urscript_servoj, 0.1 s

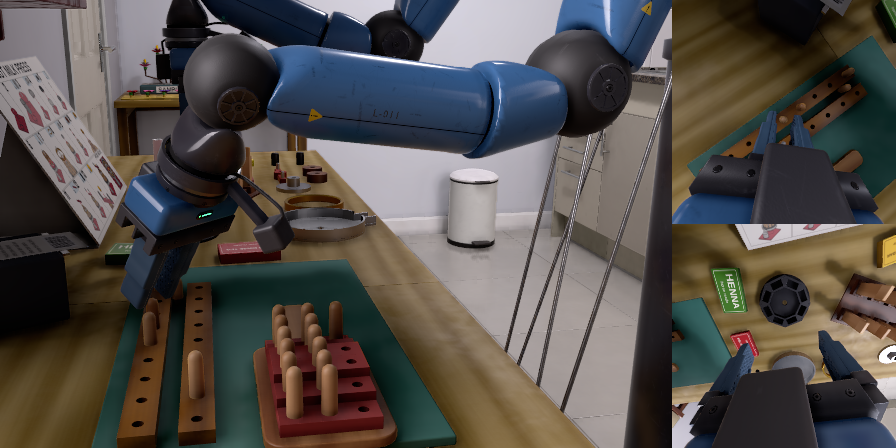R joints 5 27 87 0 -114 -5, 582 -261 166, 0 0 -100, 0 -100 0, 94. L joints 8 18 80 25 -80 -54, 622 201 83, 36 -37 -86, -71 -70 0, 23. Torso joints 716. Base. Camera 569 869 316, -18 -95 -26, -98 18 0
servoj([0.0900, 0.4754, 1.5124, -0.0002, -1.9882, -0.0900]) # right
rq_move(0) # right
servoj([0.1430, 0.3153, 1.3975, 0.4330, -1.3923, -0.9470]) # left
rq_move(193) # left
set_torso([0.716])
set_base([0.000, 0.000, 0.0000])

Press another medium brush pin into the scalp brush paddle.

servoj([0.0998, 0.3147, 1.4199, 0.3272, -1.3996, -0.7741]) # left
set_base([0.000, 0.000, 0.0003])
